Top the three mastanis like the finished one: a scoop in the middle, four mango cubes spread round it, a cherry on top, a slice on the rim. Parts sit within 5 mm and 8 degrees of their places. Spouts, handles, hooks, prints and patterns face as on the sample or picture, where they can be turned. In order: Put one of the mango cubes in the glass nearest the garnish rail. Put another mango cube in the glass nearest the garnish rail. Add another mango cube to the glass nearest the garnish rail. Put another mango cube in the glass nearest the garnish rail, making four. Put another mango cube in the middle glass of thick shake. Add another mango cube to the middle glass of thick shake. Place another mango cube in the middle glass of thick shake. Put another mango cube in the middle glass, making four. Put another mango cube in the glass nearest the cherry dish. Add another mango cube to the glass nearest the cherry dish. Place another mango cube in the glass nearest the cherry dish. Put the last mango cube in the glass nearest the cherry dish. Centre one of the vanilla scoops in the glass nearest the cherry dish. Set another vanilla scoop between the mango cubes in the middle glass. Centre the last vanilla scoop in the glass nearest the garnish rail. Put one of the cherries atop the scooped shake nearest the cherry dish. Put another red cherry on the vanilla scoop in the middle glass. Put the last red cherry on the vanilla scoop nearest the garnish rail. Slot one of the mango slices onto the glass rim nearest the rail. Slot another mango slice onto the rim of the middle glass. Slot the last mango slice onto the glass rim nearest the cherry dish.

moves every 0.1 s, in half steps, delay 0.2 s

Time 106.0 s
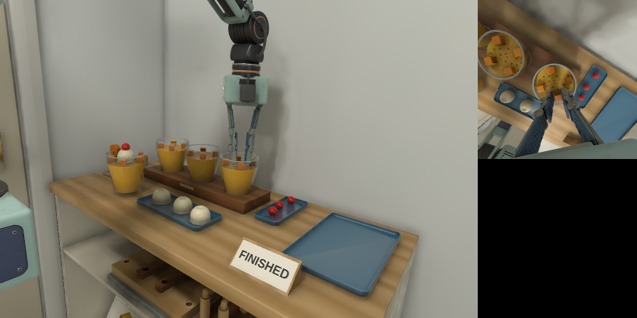C515 R505542426500600500599500512020e453429370

R482464470500508500500
R463492449500514500500
R452516435500520500500
R449530429500522500500
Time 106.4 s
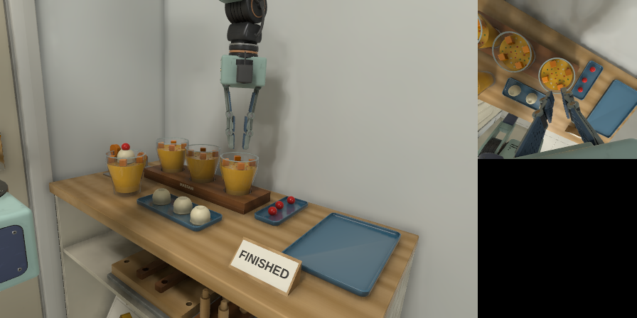C515 R502533422500600500600500507021e449424365

R452544429499524501500
R456556436499524501500
R462564445499522501500
R470562456499518501500
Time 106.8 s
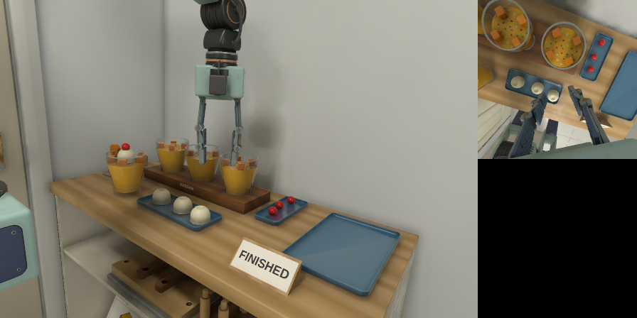C515 R491541407500600501600500490054e442418357

R480546469499514501500
R487530482500508500500
R493514490
hold
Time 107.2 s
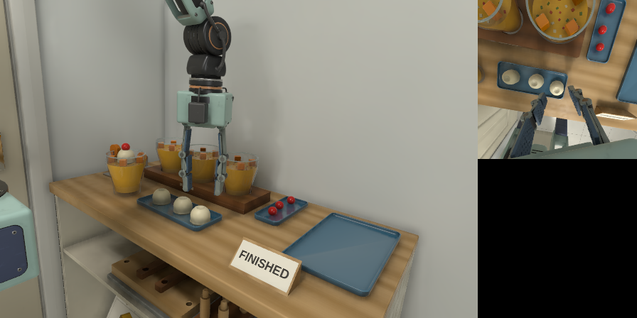C515 R485553398500600500598500478054e442418357

hold
R501500501
hold
hold
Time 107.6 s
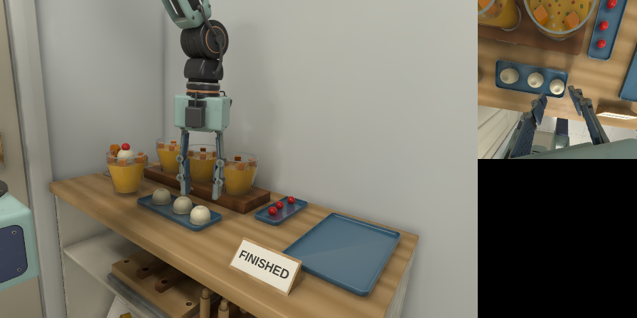C515 R484554397500600501597500477054e442418357

R499514501
R500528503
R501536501
R500536500
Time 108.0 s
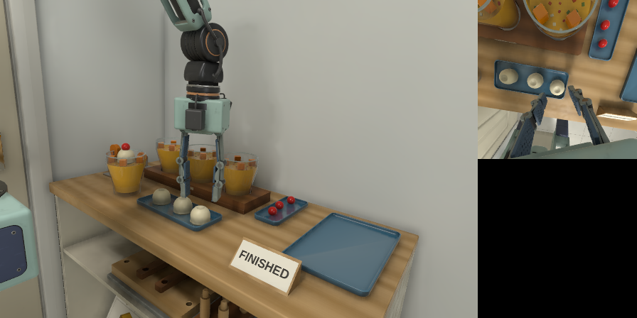C515 R484556398500600500597500478054e443418358

R500530500
R500522500
R499512501
R499506501
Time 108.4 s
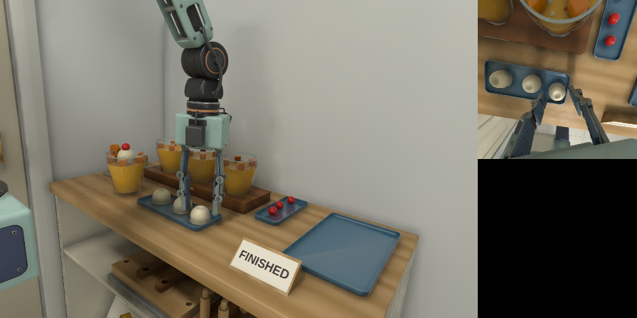C515 R484563398500600500597500477054e447421362

R500502500
hold
R500500500
R500500500499502499477
hold
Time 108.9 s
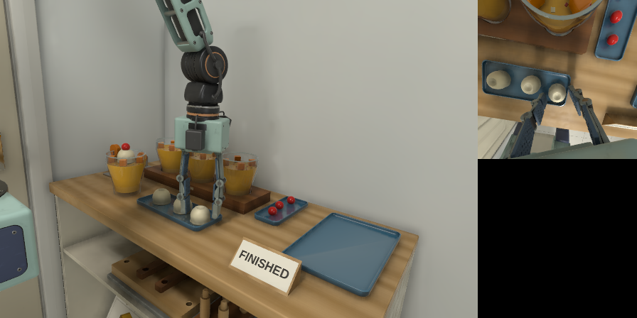C515 R484564398500600500597500477054e447422363

R500500500500500500500
hold
hold
hold
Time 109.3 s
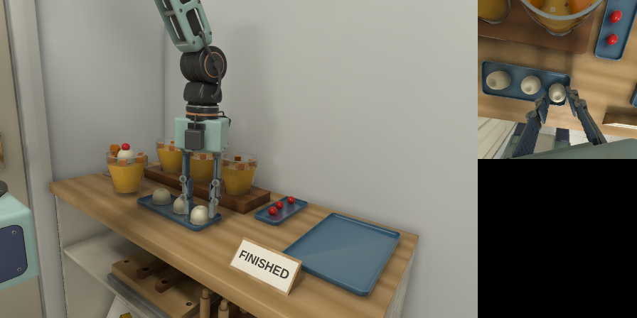C515 R484564398500600500597500477039e447422363

hold
hold
hold
R500484500
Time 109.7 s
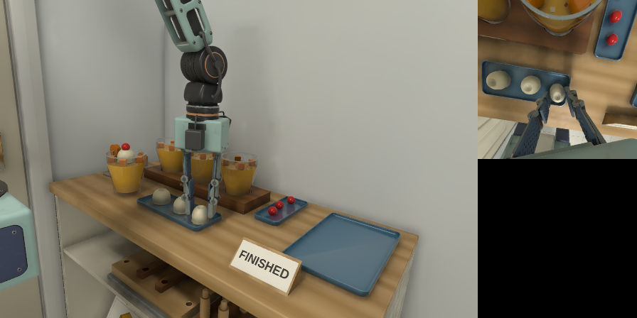C515 R484564398500600500597500477034e447422363

R500464500
R501440504500502500500
R506424511500504500500
R513418524500510500500
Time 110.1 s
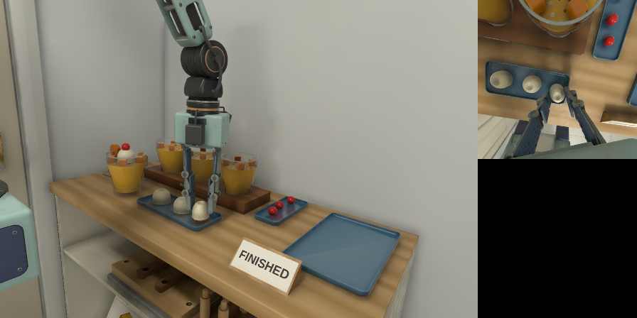C515 R484560398500600500597500477033e445420361

R520418534499516501500
R530424552499522501500
R538434566500528500500e500510528
R544454578500530500500
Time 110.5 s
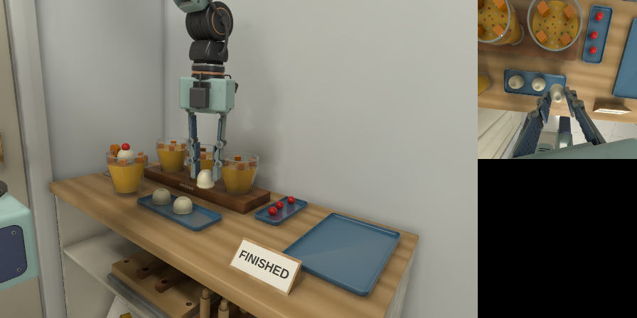C515 R487543402500600500595500470033e439416355

R547472586500528500500
R548488585500528500500
R543498576500524500500
R533502558501518499500
